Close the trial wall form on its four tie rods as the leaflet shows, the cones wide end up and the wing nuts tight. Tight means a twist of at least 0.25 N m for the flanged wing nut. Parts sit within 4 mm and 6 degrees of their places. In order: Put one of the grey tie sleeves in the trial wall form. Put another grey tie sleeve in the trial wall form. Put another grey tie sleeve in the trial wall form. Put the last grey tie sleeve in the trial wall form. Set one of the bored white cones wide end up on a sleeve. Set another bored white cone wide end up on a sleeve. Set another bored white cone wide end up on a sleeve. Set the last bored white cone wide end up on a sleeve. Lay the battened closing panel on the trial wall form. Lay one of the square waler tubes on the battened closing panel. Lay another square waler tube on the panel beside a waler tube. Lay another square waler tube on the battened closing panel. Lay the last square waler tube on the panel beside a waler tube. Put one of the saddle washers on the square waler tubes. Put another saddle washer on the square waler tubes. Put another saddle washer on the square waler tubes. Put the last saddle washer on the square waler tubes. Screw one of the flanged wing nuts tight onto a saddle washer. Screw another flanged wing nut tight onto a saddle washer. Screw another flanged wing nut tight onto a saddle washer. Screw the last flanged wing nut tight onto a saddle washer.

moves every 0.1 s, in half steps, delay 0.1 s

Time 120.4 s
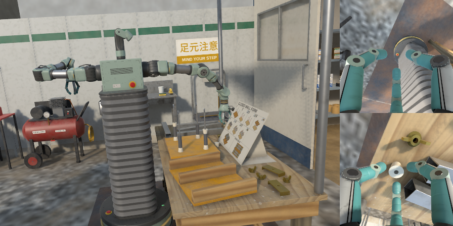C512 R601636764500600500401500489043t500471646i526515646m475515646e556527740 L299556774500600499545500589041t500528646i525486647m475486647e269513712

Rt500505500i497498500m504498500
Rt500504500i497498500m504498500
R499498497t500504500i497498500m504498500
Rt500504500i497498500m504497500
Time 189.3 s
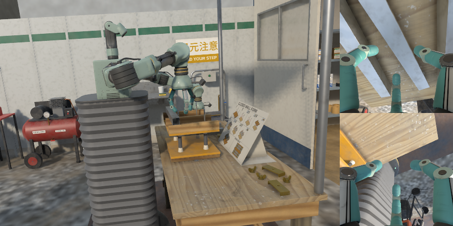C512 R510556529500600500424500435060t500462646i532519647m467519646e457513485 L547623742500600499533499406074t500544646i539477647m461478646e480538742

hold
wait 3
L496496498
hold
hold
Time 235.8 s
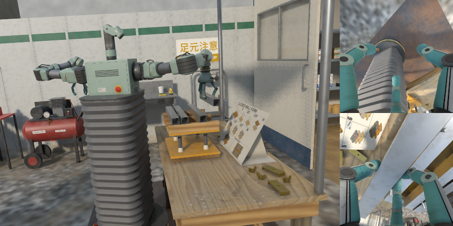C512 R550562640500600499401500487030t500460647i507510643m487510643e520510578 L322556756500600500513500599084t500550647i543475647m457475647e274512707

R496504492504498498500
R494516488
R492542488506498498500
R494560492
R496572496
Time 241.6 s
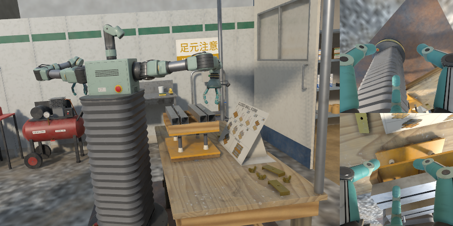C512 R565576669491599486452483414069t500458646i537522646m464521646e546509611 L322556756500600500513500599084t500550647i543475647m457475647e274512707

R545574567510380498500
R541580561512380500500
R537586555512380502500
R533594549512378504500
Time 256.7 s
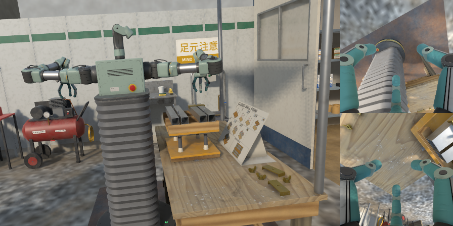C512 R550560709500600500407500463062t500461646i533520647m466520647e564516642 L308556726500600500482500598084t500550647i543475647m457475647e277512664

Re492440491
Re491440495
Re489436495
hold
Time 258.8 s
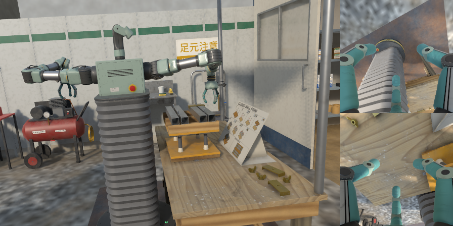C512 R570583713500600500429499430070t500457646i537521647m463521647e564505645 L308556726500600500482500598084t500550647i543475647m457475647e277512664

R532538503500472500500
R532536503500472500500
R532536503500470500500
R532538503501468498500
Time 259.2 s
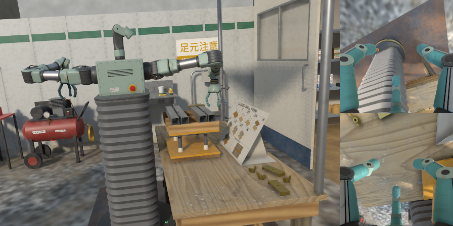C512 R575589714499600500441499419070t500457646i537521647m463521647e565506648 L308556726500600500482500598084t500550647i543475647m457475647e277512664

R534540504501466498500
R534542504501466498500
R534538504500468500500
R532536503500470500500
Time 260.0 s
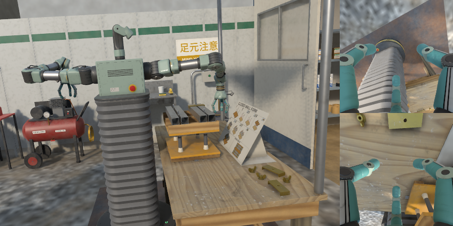C512 R586602715499600499472499404070t500457646i537521647m463521647e566510657 L308556726500600500482500598084t500550647i543475647m457475647e277512664

R540548506500466500500
R542548506500464500500
R546556507500462500500
R552566507500458500500
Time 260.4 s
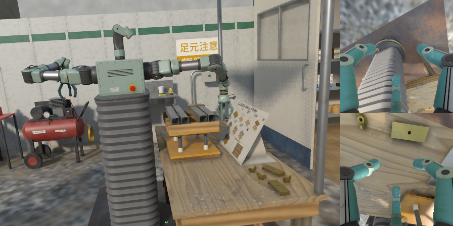C512 R592610716499600500490500401070t500457646i537521647m463521647e567513662 L308556726500600500482500598084t500550647i543475647m457475647e277512664

R562582508500454500500
R571590508501452498500
R564580509501460498500
R552560507501472496500
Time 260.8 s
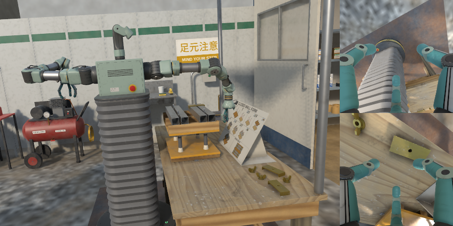C512 R601622718498600499513499401070t500457646i537521647m463521647e567520675 L308556726500600500482500598084t500550647i543475647m457475647e277512664

R530534505
hold
hold
R501498498
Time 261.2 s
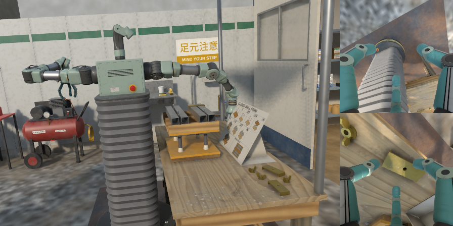C512 R607630719499600499525500403070t500457646i537521647m463521647e565526685 L308556726500600500483500598084t500550647i543475647m457475647e277512664

hold
hold
R499514498502498501500
R499532496
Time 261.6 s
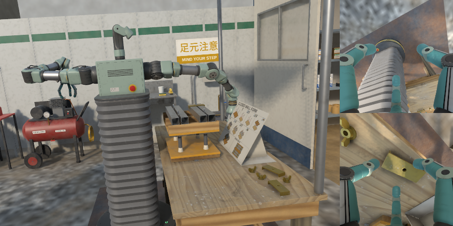C512 R608630719500600500525500403070t500457646i537521647m463521647e565526685 L308556726500600500482500598084t500550647i543475647m457475647e277512664

R499546496
R501550498t500504500i496498500m504498500
R501536498t500512500i490494500m511494500
Rt500512500i489494500
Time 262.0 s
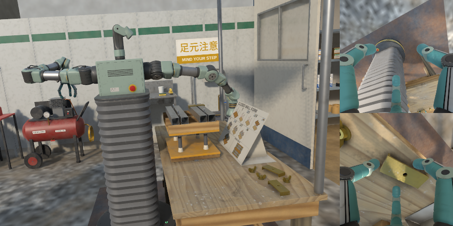C512 R608636719499600500526500403068t500458646i536521647m463521647e564531689 L308556726500600500482500598084t500550647i543475647m457475647e277512664

Rt500512500i489494500m511494500
Rt500496500i489494500m511494500
Rt500501499i497498499m502499499
Rt500505498i495497497m505497497
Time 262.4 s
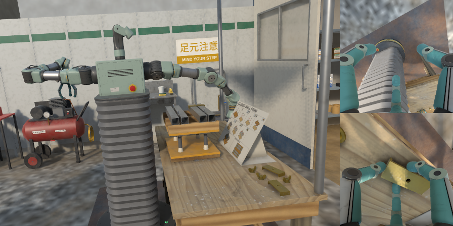C512 R608639719500600500526500403046t500468647i526515648m474515648e563533691 L308556726500600500482500598084t500550647i543475647m457475647e277512664

Rt500510497i490496495m510496495
Rt500510498i488494495m512494495
Rt500508498
hold
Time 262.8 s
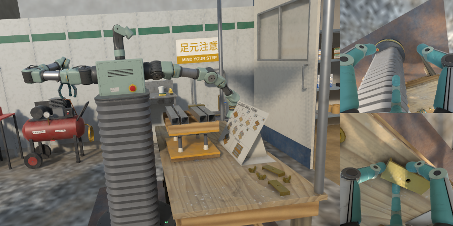C512 R608639719500600500526500403043t500470646i525514646m474514646e563534691 L308556726500600500482500598084t500550647i543475647m457475647e277512664

hold
Rm512495496
hold
hold
R498494499
Ri488496496
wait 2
R487484500
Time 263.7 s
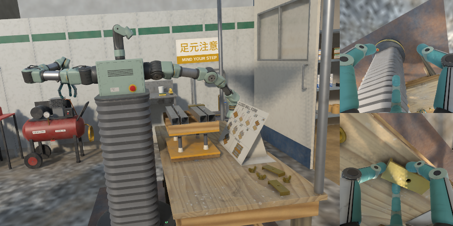C512 R608639719500600500526501403043t500471646i525514646m474514646e563533690 L308556726500600500482500598084t500550647i543475647m457475647e277512664

R473468507
R450444512
R429424521
R417414526500500500500m513496496
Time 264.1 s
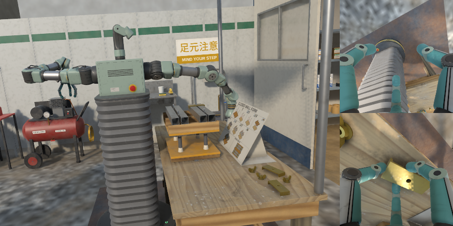C512 R605636720499600500526500403043t500471646i525514646m474514646e564529687 L308556726499600500482500598084t500550647i543475647m457475647e277512664

R416412529
R424418525
R432426524
R444440519
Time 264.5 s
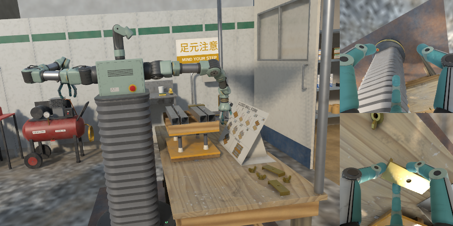C512 R592623724499600500526500403043t500471646i525514646m474515646e567520675 L308556725500600500482500598084t500550647i543475647m457475647e277512664

R456450514
R461458511i487496496
R459458511
R454456514
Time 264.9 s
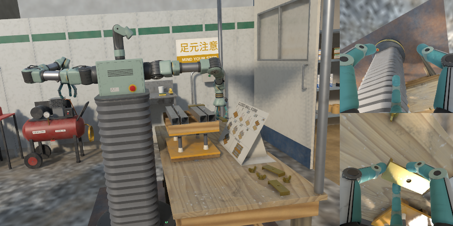C512 R584615727500600500526500403043t500471646i525514647m474515647e567517670 L308556726500600500482500598084t500550647i543475647m457475647e277512664

R452452513
R455454512
R457456512
R459460513
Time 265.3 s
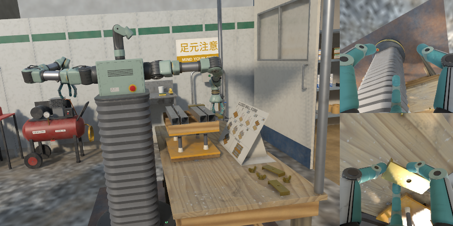C512 R577609729500600500526500403043t500472646i525515647m474515647e567516668 L308556726500600500483500598084t500550647i543475647m457475647e277512664

R459460513
R459458511
R457456512
R457454512
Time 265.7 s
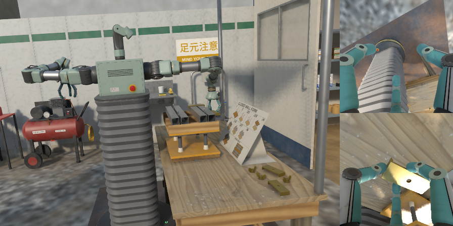C512 R571603732500600500526500403043t500472646i525515647m474515647e567515667 L308556726500600500482500598084t500550647i543475647m457475647e277512664

R457456512i487496495m513496495
R459460511
R461464511
R461464511i487497496m513497496
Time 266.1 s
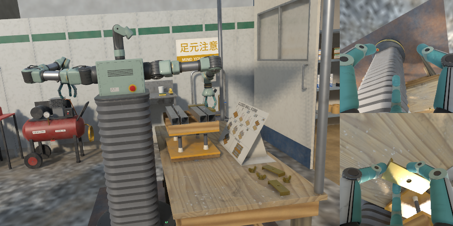C512 R565596734500600500526500403043t500472646i525515647m474515646e567514667 L308556726500600500482500598084t500550647i543475647m457475647e277512664

R459460511
R459458513
R457456512
R459458513
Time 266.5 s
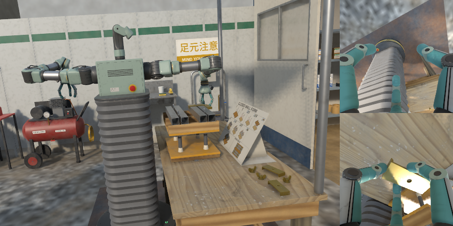C512 R559591736500600500526500403043t500472645i525516647m474516647e567514668 L308556726500600500482500598084t500550647i543475647m457475647e277512664

R462462510
R464464510
R459462511
R457456512
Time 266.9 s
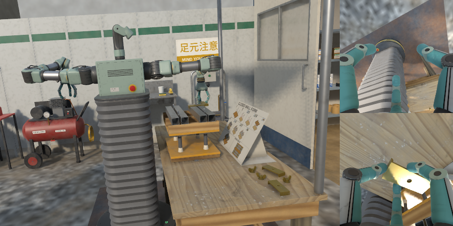C512 R553585738500600500526500403043t500472645i525516647m474516647e567514670 L308556726500600500482500598084t500550647i543475647m457475647e277512664

R452452515
R449450516
R447450516
R450450514
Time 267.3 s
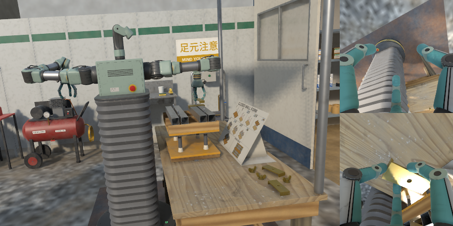C512 R546579740500600500526500403043t500472645i525516647m474516647e567515673 L308556726500600500482500598084t500550647i543475647m457475647e277512664

R450452514
R447450516
R440446518
R427432522
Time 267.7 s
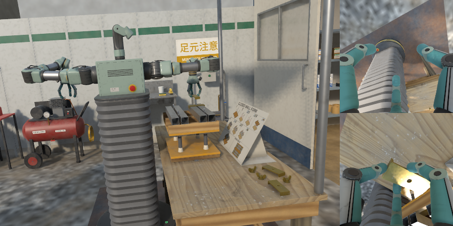C512 R538572743500600500526500403043t500472645i525516647m474516647e567516678 L308556726500600500482500598084t500550647i543475647m457475647e277512664

R410420528e481508592
R408420529e476500595 Le501496502
R420432524e477494585 Le501496502
R447454516e481494559
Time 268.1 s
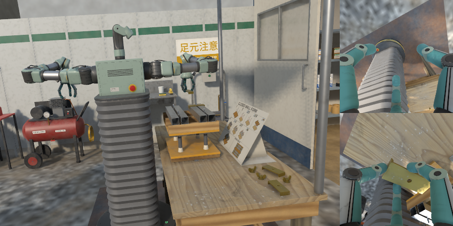C512 R526561747500600500526500403043t500473645i525516647m474516647e564517690 L308556726500600500482500598084t500550647i543475647m457475647e277512664

R471474506e488496534
hold
hold
hold
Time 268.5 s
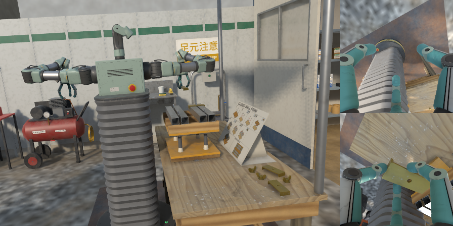C512 R519556750500600500526500403043t500473645i525516647m474516647e562516697 L308556726500600500483500598084t500550647i543475647m457475647e277512664

hold
hold
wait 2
R501500496
hold
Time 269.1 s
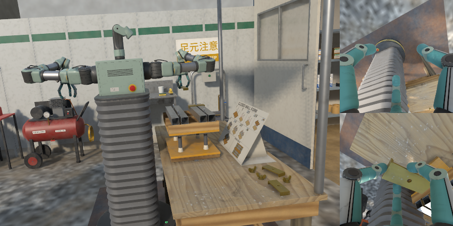C512 R519556750500600500526500403043t500473645i525516647m474516647e562516697 L308556726500600500482500598084t500550647i543475647m457475647e277512664

hold
hold
R499496498
B496500499
B487501496
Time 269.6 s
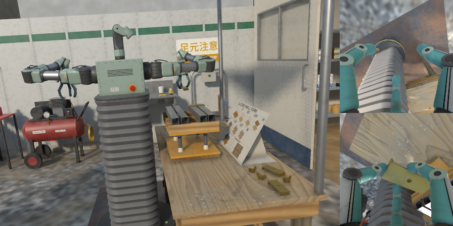C512 R519556749500600500526500403043t500473645i525516647m474516647e562516697 L308556726500600500482500598084t500550647i543475647m457475647e277512664

B474503491
B461504487
B449505484
B440506481
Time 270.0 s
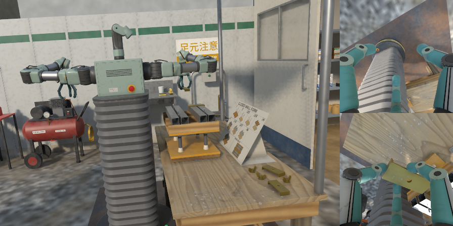C512 R522557736500600500523500403043t500473645i525516647m474516647e564516684 L310556718500600500485500599084t500550647i543475647m457475647e277512657

B435507479
B433508478
B434507479
B438507480
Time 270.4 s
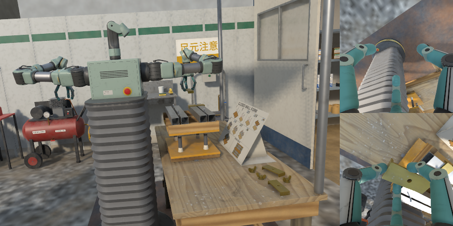C512 R527556702499600500517500402043t500473645i525516647m474516647e565516651 L314556696500600501491499600084t500550647i543475647m457475647e278512640

B445506482
B454505484
B465503488
Rt500504499 B478502493
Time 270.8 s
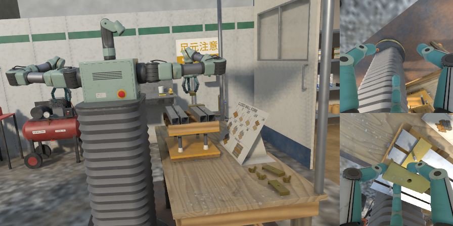C512 R529556675500600500513501401043t500473645i525516647m474516647e565516621 L317556680500600501496499600084t500550647i543475647m457475647e278512625

R501500506 B489501497
B491499497
B482496493
B467494488
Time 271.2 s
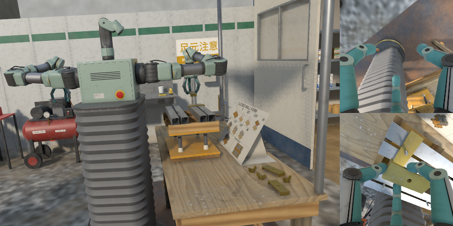C512 R529556670500600500511500401043t500472646i525516647m474516647e565516612 L317556677500600500497500600084t500550647i543475647m457475647e278512621

B454492483
B444490480
B437489477
B434489476
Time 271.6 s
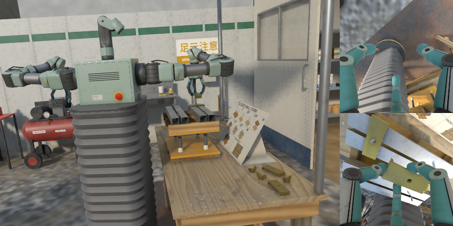C512 R536556643500600500506500400043t500472646i525516647m474516647e568516587 L325556661500600501502499600084t500550647i543475647m457475647e281512608

B435489476
B439490478
B445491480
B453492483
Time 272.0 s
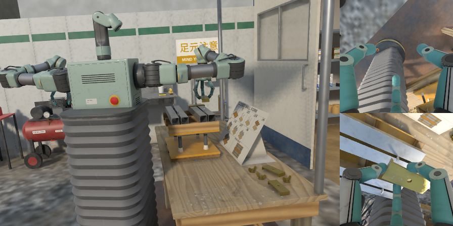C512 R543556610499600500500500400043t500472646i525516647m474516647e571516552 L334556641500600500509500600084t500550647i543475647m457475647e287512592

B464493487
B477496491
hold
hold
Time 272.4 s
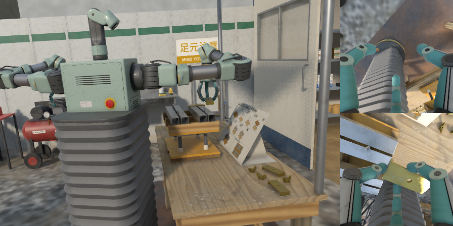C512 R546556590499600501496501400043t500472646i525516647m474516647e572516530 L337555630500600501512499599084t500550647i543475647m457475647e290512582

hold
hold
hold
hold
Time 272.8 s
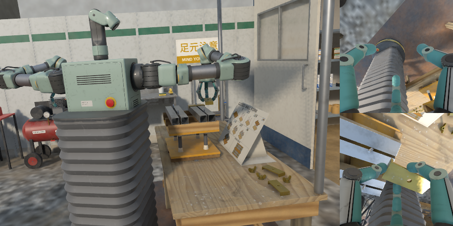C512 R546557594500600500496500400043t500472646i525516647m474516647e572516530 L337557633500600500512500599084t500550647i543475647m457475647e290512582

hold
hold
hold
hold
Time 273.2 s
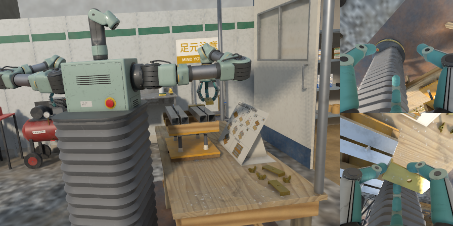C512 R546556592500600500496500400043t500472646i525516647m474516647e572516529 L337556631500600501512499599084t500550647i543475647m457475647e289512581

hold
hold
hold
E503500
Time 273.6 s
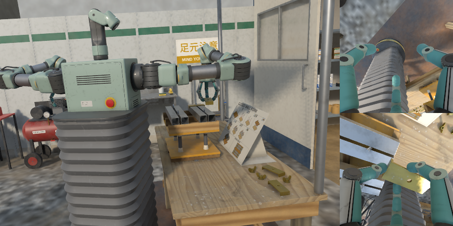C512 R546556593500600500496500400043t500472646i525516647m474516647e572516530 L337556632500600500512500599084t500550647i543475647m457475647e289512582

E520500
E550500
E585500
E615500
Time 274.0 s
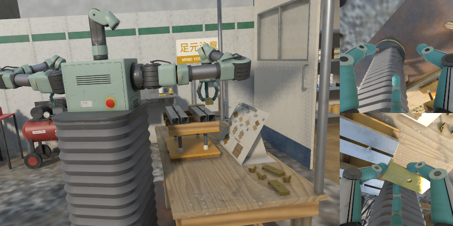C512 R546556592500600500496500400043t500472646i525516647m474516647e572516529 L337556632500600500512500599084t500550647i543475647m457475647e289512582

E632500
E633500
L499498497 E617500
E587500
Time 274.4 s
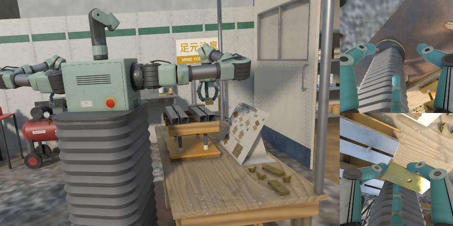C512 R546556592500600500496500400043t500472646i525516647m474516647e572516529 L337556632500600500512500599084t500550647i543475647m457475647e289512582

hold
hold
hold
hold
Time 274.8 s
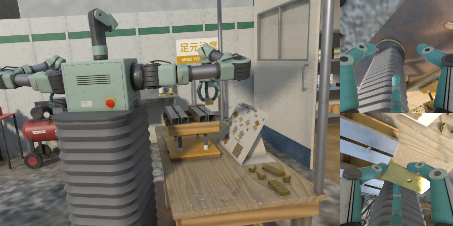C512 R546556592500600500496500400043t500472646i525516647m474516647e572516529 L337556632500600500512500599084t500550647i543475647m457475647e289512582

hold
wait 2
R491496514500502500500
R479496531500506500500
R462498565500520500500
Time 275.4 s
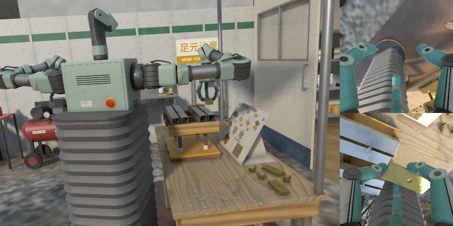C512 R545556593500600500496500400043t500472646i525516647m474516647e572516530 L337556631500600500512500599084t500550647i543475647m457475647e289512582

R446502593500536500500
R436506609500552500500
R435508610500560500500
R441508600500562500500
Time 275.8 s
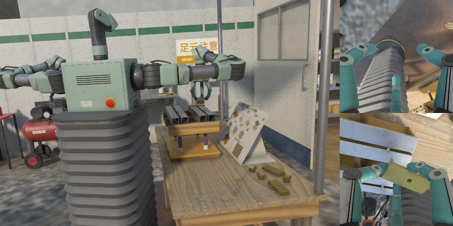C512 R538557607500600500477500403043t500472646i525516647m474516647e570517545 L337556632500600500512500599084t500550647i543475647m457475647e289512582

R448506586500560500500
R452506576500558500500
R454508575501558502500e463508583
R458508571503554500500e464506574
